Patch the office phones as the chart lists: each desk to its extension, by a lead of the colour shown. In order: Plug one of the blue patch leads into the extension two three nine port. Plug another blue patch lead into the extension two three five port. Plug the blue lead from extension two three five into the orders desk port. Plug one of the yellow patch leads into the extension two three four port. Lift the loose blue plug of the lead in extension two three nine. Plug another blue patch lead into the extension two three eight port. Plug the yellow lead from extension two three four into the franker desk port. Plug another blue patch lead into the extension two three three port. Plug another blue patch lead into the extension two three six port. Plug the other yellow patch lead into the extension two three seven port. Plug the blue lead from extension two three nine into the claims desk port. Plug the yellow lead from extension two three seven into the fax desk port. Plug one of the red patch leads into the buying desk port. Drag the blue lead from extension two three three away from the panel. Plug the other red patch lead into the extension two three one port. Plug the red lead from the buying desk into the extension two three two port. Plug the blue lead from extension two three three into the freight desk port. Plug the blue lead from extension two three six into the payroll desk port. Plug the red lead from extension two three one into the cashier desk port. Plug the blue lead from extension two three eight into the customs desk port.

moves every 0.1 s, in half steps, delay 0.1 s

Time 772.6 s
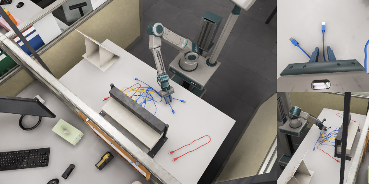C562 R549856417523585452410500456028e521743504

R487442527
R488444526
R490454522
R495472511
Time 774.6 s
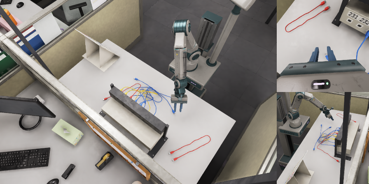C562 R560830384497585448400500507028e560717479

R523498412499534502500
R520498406500538500500
R516500401500540500500
R514502400500540500500
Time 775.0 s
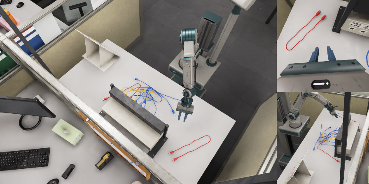C562 R564829365483585450405500532028e569720463

R510504399500538500500
R504506398500538500500
R497510401500538500500
R493512403500538500500
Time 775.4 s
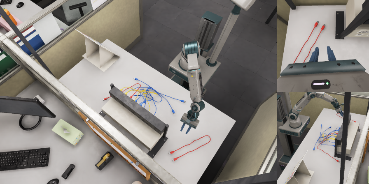C562 R566830344470585457417500556028e573730445

R481514412500540500500e511580419
R469518418500540500500e508586424
R452528434500538500500e505588432
R436536447500538500500e500590441
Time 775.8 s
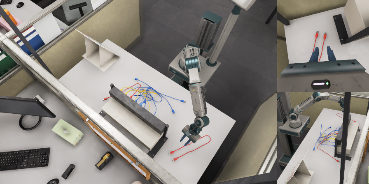C562 R562833326459585467436500577028e575746429

R426548460500534500500
R428558471499530502500
R450562482499520502500
R477554492499510502500
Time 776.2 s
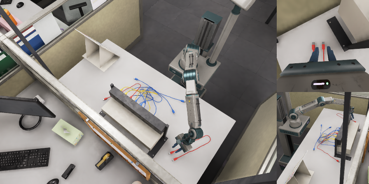C562 R548844319452585477456499590028e575765418

R492534497
R497514501
hold
hold
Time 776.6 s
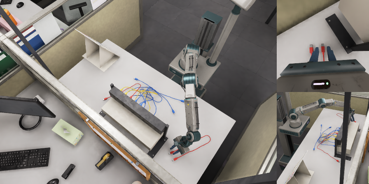C562 R546850318452585478458500591028e575771415

R500516500
R500534500
R500542500499500497500
R501536498
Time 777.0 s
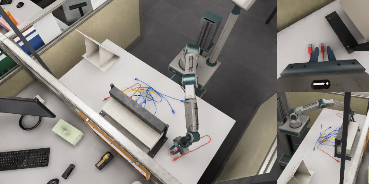C562 R546854318452585478458500591028e575773414

R500522500
hold
hold
hold
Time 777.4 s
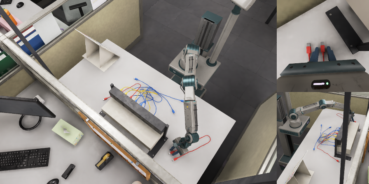C562 R546858318452585478458500591028e575776414

R500500500500500500472
hold
hold
hold
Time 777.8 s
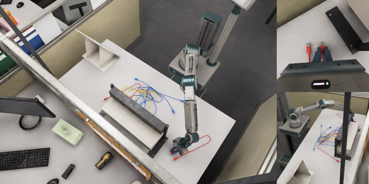C562 R546858318452585478458500591013e575776414

R500496500
R500474500
R502448501
R510420506
R526410512500496500500
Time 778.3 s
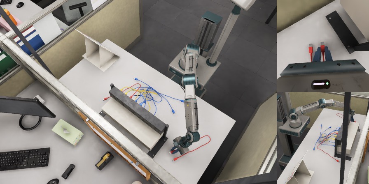C562 R546851318452585478458501591013e575773414

R553416522502492501500e508428531
R574432536502488501500e514420537
R575450557500484500500
R564462581500482500500
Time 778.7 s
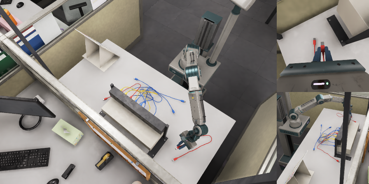C562 R558835324454585474452500588013e577758420

R540474601500482500500
R520484610502482501500
R503492614503482499500
R492494616503484499500
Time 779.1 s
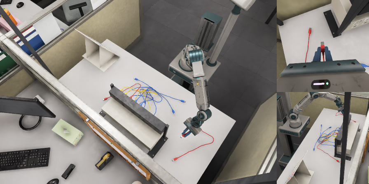C562 R565830344457584468441500581013e579737435

R480498613501484498500
R469502608500482500500
R447512594500482500500e485460569
R427518577500484500500
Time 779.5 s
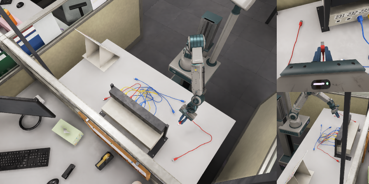C562 R561830367462585463431500572013e579723453

R412526548501486498500
R410526518500488500500
R418526488502492501500
R432522469500496500500
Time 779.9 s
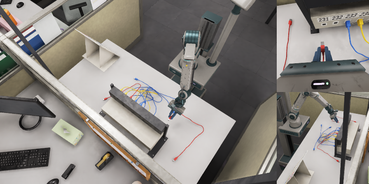C562 R543835375465585460424500565013e573720459

R449518460500498500500
R463514465
R481508478
hold
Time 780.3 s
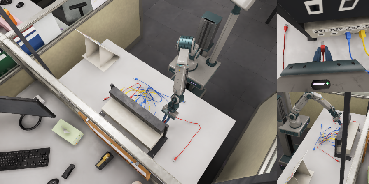C562 R534838368466585460423500564013e565726454

hold
hold
R495496492
R493494486
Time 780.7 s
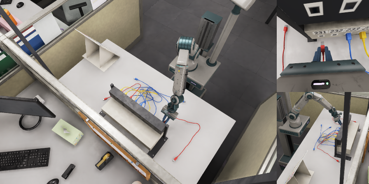C562 R533839367466585460423500564013e565727453

R489496481
R487500482
R490500486
R492498490
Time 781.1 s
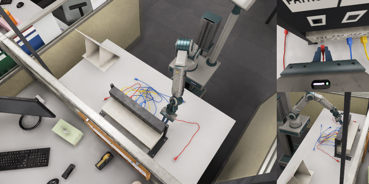C562 R531838364466585460423500564013e563729452

R494498491
R494500491
R492500490
R490498489
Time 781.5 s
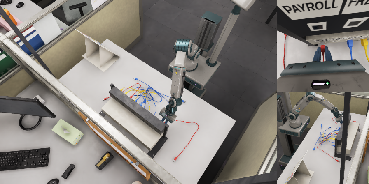C562 R530838362466585460424500565013e561730451

R490498486
R490500486
R486500484
R486500481
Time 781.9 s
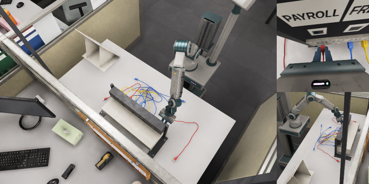C562 R529838361466586461424499565013e560731451

hold
hold
R496500495
R500498500
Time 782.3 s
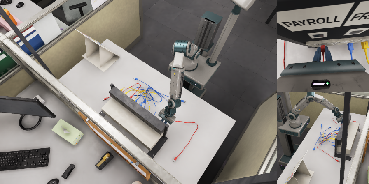C562 R528838360466586461424499564013e559732450

R502498501
hold
hold
R502498501500500500515
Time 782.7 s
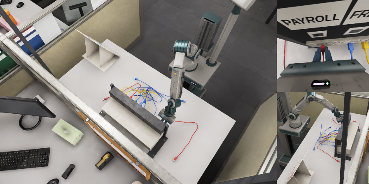C562 R528838360466585460423500564013e560731450

hold
hold
hold
hold
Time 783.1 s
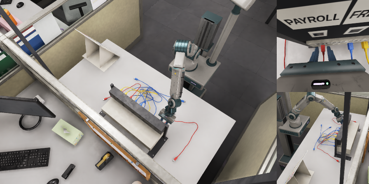C562 R528838360466585460423500564028e560731451

hold
R506492509
R518478521e507480523
R525462539
R524454558
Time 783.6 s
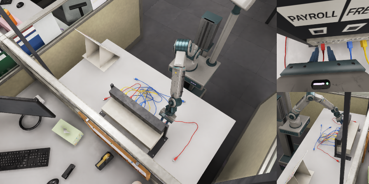C562 R530836362466585460423500564028e561729453

R510454573
R486460586
R464466593
R453468596500498500500
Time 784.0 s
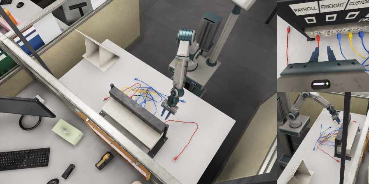C562 R532827376466585459423500564028e566720466

R451470595
R449472595
R445474593
R439478592499500502500
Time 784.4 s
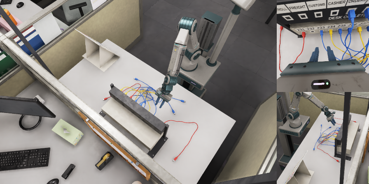C562 R522821396466585459423500564028e568713482

R435482587
R431484582499498502500
R426486579499498502500
R420490577499498502500
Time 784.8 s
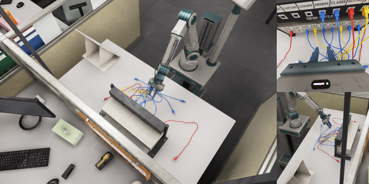C562 R509816414466584458422500563028e568711495

R417492575498498503500
R415494574496496502500
R413496573496496502500
R411496572496498502500
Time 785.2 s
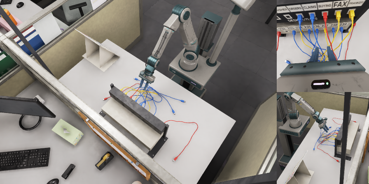C562 R493815429465583456421500562028e560714510

R413496570498498503500
R412498567497498505500
R408502562495496504500
R403510552493496503500
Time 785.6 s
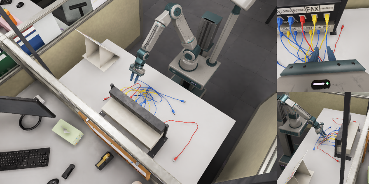C562 R475814444465581453420500560028e550722525

R401522536492494505500
R399534516493494507500
R402544497491494506500
R408554477491494506500
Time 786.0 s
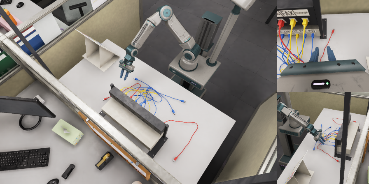C562 R454819452464578448418500557028e536736536

R414560464490492508500e419600496
R419562453490492508500
R424562449488494507500
R427560446491494506500
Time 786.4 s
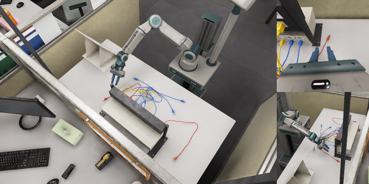C562 R438829447465573442415500552028e519756535

R435556446492496505500
R442552446
R452546448
R463536455499500502500
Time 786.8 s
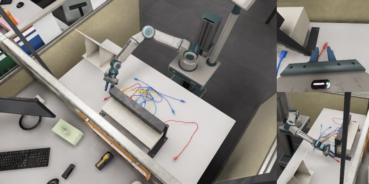C562 R423843436465569436413501549028e508775527

R476524468
hold
R499500494
hold
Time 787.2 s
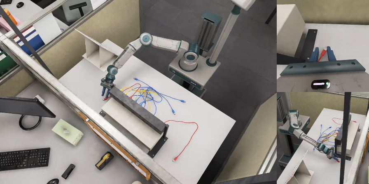C562 R417849429465569436413501548028e504783519

hold
hold
R498512499500500500510
R497526501
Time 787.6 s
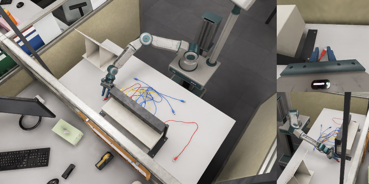C562 R417849429465568436413500549028e504783519

R497534501500498500500
R497532501
R498532499
R498528499499500502500
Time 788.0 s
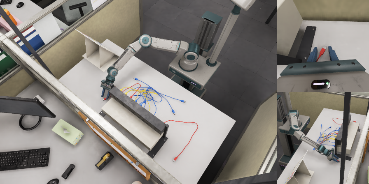C562 R417856429465568436412500548038e503787519

R500518500
hold
hold
R500500500500500500462
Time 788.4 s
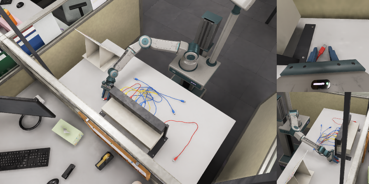C562 R417859429465568436412500548038e503790519

hold
hold
hold
hold
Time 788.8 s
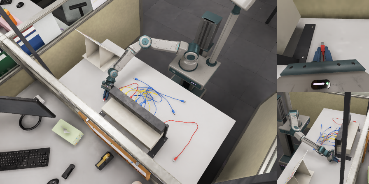C562 R416859429465568436412500548013e503790519

hold
R508480510
R519460522
R530436535
R540426542
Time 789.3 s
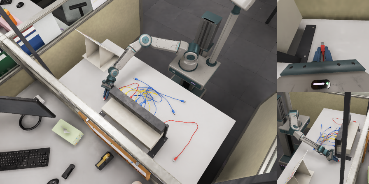C562 R418855431464568436412500548013e504786521

R547422545e537424557
R557424544501500498500e543426559
R566428545501502498500
R574430545
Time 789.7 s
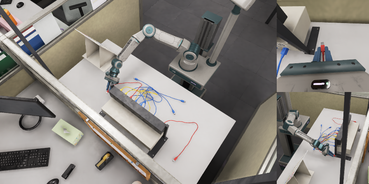C562 R427840440464568436413500549013e511771533

R577432542500502500500
R578436541500504500500
R585440531501504498500
R591444520501504498500
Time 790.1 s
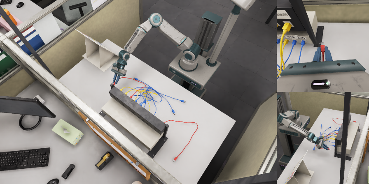C562 R442826449462568437414499551013e524753543

R597452500501504498500
R601462484500504500500
R599476464500504500500
R594488449
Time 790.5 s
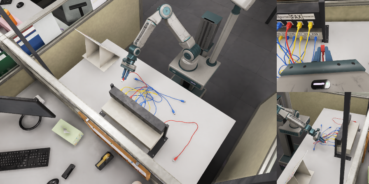C562 R462815450460568438416499554013e540736543

R590496437501504498500
R586502432501504498500
R586504429501504498500
R585504431
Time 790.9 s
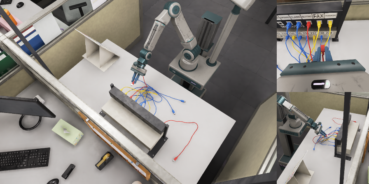C562 R480813438459568440417500556013e551722528

R585504431500504500500
R585506431500504500500
R584510428500504500500
R580514427500504500500e547484416
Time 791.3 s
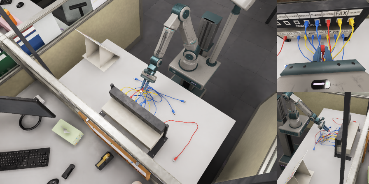C562 R498814424457568441419500559013e563713508

R576518430500504500500e528494430
R572524432e509502442
R567532432500504500500e494508439
R567542429e484516433
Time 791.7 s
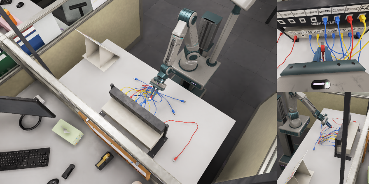C562 R514818409456568442420500561013e569711493

R565550428501504498500
R561554427501504498500
R546554425500504500500
R527550425500504500500
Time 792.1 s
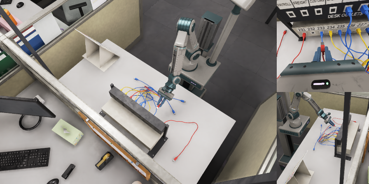C562 R527827394454568443422500563013e565716478

R503538428
R482526436
R471518448
R469512459
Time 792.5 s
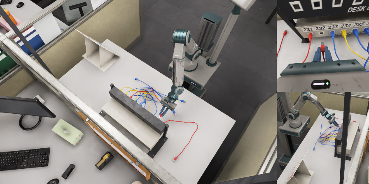C562 R528836379453569444423499564013e558724464

R480506475
hold
hold
hold
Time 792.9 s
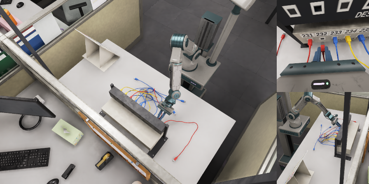C562 R524838374453568444423500564013e556727460

R496498495
R491496492
R490496489
R492498490
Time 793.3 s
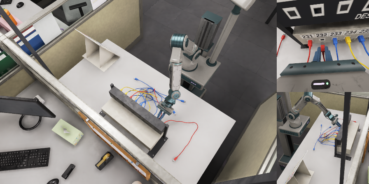C562 R523838373453568444423500564013e556727460

R494500491
R493500493
R493500493
R493500493
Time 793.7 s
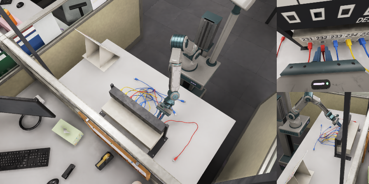C562 R522837371453568444423500564013e555728459

R494500491
R493498488
R490500486
R488500485497500501500
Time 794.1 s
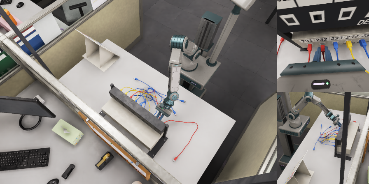C562 R521838370453569445423500564013e555729458

R488500485
R485502483
hold
hold
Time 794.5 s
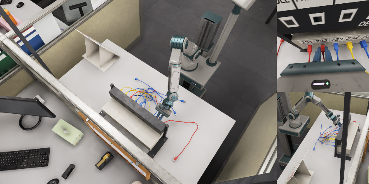C562 R520838369453569444423500564013e555729457

R496500495e492502502
R501498503e494500506
R502498504e497498505
Re501498503
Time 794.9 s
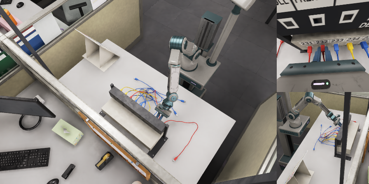C562 R519838368453568444423500564013e554730458

hold
hold
R501498503500500500515
hold
hold
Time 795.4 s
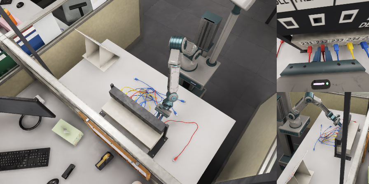C562 R519838368453568444423500564025e554730458

R502500501
hold
hold
R506492509
R518478521
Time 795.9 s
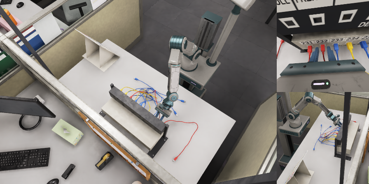C562 R520837369453568444423500564028e554729458

R532468535503496499500
R546466544504488498500
R550476541505480496500
R547490535509472494500
